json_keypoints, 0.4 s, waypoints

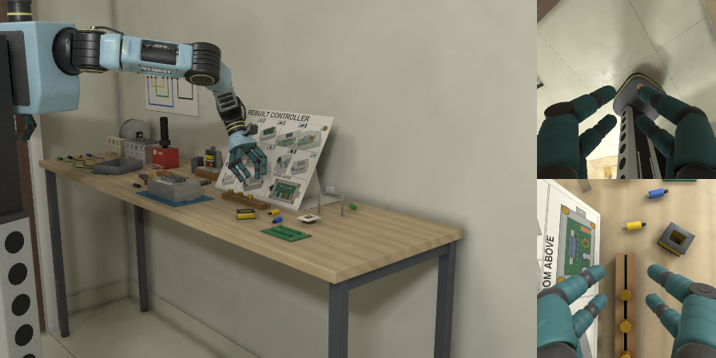R 469 -450 99, -17 -47 -87, -94 34 1, 43, tips 19 -30 131, 19 30 131, -19 30 131, -19 -30 131. L 301 377 181, 0 0 -100, 58 -82 0, 21, tips 18 19 131, 19 -19 131, -19 -19 131, -19 19 131. Base. Camera -1021 -1377 461, 84 49 -21, 50 -86 -1
{"right": {"points": [489.5, -394.2, 202.8, 498.8, -460.8, 98.5, 439.0, -439.5, 98.9], "thumb": [18.6, -30.0, 131.3], "index": [18.6, 29.7, 131.3], "middle": [-18.6, 29.8, 131.1], "ring": [-18.6, -30.1, 131.3]}, "left": {"points": [300.7, 377.0, 301.2, 312.9, 360.5, 181.2, 288.9, 394.4, 181.2], "thumb": [18.3, 18.8, 130.7], "index": [18.6, -18.8, 131.1], "middle": [-18.6, -18.8, 131.4], "ring": [-18.6, 18.8, 130.9]}, "base": [0.0, 0.0, 0.000]}

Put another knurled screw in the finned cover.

{"right": {"points": [489.4, -393.4, 186.4, 493.7, -458.8, 82.6, 444.7, -441.4, 82.6], "thumb": [18.6, -23.2, 131.4], "index": [18.6, 24.7, 131.3], "middle": [-18.6, 24.8, 131.1], "ring": [-18.6, -25.1, 131.3]}, "left": {"points": [300.8, 377.0, 301.2, 312.9, 360.7, 181.1, 289.0, 394.4, 181.2], "index": [18.6, -19.1, 131.2], "middle": [-18.6, -18.8, 131.5], "ring": [-18.6, 18.3, 130.8]}, "base": [0.1, -0.2, 0.000]}
